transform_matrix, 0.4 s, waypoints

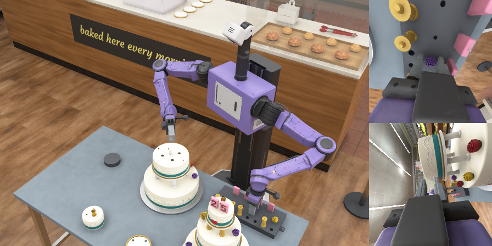R 461 -42 941, 52 85 0, 0 0 -100, 22. L 344 443 765, 0 0 -100, -95 -32 0, 37. Base. Camera 1330 1168 2202, -48 -62 -62, -79 61 1
right matrix: 0.852 -0.001 0.523 0.461 -0.523 0.003 0.852 -0.042 -0.002 -1.000 0.003 0.941; gripper: 0.022
left matrix: 0.324 -0.946 0.002 0.344 -0.946 -0.324 -0.001 0.443 0.001 -0.001 -1.000 0.765; gripper: 0.037
base: 0.000 0.000 0.000

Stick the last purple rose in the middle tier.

right matrix: 0.852 0.000 0.523 0.461 -0.523 0.004 0.852 -0.042 -0.002 -1.000 0.003 0.941
left matrix: 0.324 -0.946 0.002 0.344 -0.946 -0.324 -0.001 0.443 0.002 -0.001 -1.000 0.764; gripper: 0.000
